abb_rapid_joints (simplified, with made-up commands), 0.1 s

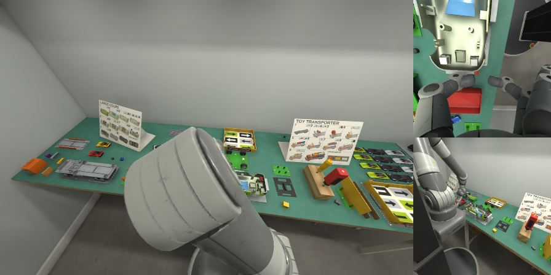R joints -91 27 -70 137 28 49 159, 365 168 108, -2 0 -100, -100 3 2, 24, tips 0 -26 158, 30 122 159, 0 22 159, -30 121 160. Torso joints 740. Base. Camera 20 162 812, 70 5 -71, 8 -100 0
MoveAbsJ [-91.0,27.1,-69.6,137.2,28.4,48.6,159.3], v10, fine, tool0;
g_MoveTo 24.1;
Set_thumb [0.0,-25.8,158.1];
Set_index [30.3,122.1,159.4];
Set_middle [0.0,21.7,159.1];
Set_ring [-30.3,121.2,160.2];
Set_torso [740.1];
Set_base [0.0,0.0,0.0];

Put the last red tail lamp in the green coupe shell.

MoveAbsJ [-86.1,31.5,-62.6,132.1,29.9,52.4,157.8], v300, fine, tool0;
g_MoveTo 17.0;
Set_thumb [0.0,-23.7,157.8];
Set_index [30.3,124.5,157.0];
Set_middle [0.0,17.1,160.0];
Set_ring [-30.3,124.4,157.0];
Set_base [0.1,0.0,0.0];
